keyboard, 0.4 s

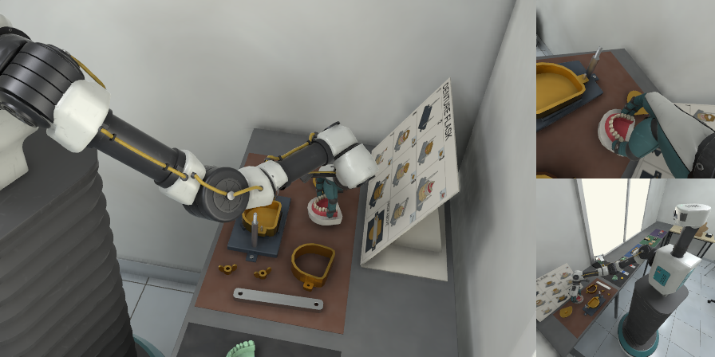R 173 944 986, 0 100 -1, -17 1 99, 53, tips 16 13 124, 24 79 125, 7 84 125, -10 41 58, -21 40 53. Base. Camera 999, 2 66 75, 100 -4 0

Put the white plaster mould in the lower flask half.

> a51 r38 s10 e7 x15 ring -1 1 0 little 0 1 -2
